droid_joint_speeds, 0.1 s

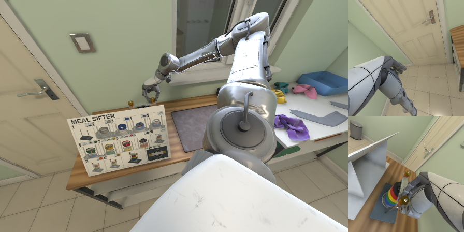R joints 93 97 -120 99 -39 30 124, 560 -425 201, 0 0 -100, 76 66 0, 21, tips 15 30 134, 26 66 136, 6 68 136, -12 47 60. L joints 14 81 20 132 80 -94 42, 490 449 372, 0 0 -100, -100 0 0, 104, tips 9 10 133, 25 -112 135, 6 -113 135, -11 -113 131. Torso joints 706. Base. Head -51 45. Camera 105 -63 627, 44 -55 -71, -78 -62 0

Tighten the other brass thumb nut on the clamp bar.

[0.00, 0.00, 0.00, 0.00, 0.00, 0.00, 0.00, 0.77, -0.001, -0.010, -0.006, 0.002, 0.014, -0.005, 0.000, 0.000, 0.000, 0.000, 0.000, 0.000, 0.00, 0.00, 0.00, 0.00, 0.00, 0.00, 0.00, 0.00, 0.000, 0.000, 0.000, 0.000, 0.000, 0.000, 0.000, 0.000, 0.000, 0.000, 0.000, 0.000, 0.000, 0.000, 0.000, 0.00, 0.00, 0.00]
